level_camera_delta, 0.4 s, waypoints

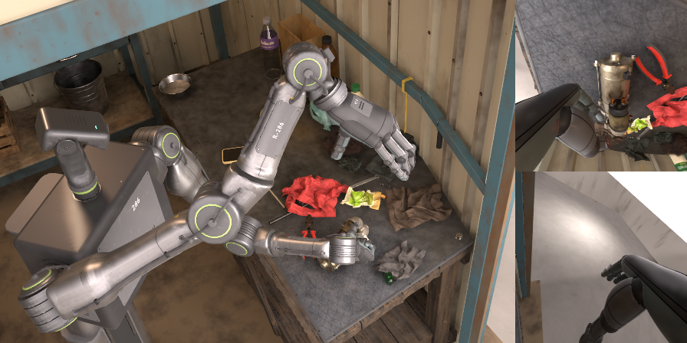R 111 881 913, 0 100 0, 94 0 -33, 114, tips 18 -13 147, 25 124 148, 5 125 149, -15 125 145, -33 123 122. L 117 1606 1328, 29 18 94, -12 -97 22, 18, tips 18 -31 148, 18 -81 149, 7 -52 88, -12 -48 78, -26 -47 71. Camera 1727, -9 70 71, 99 13 0

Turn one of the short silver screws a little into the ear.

R500500501500500500500 L493488508499500500501t500500500i500499501m500500500r500500501l500500500
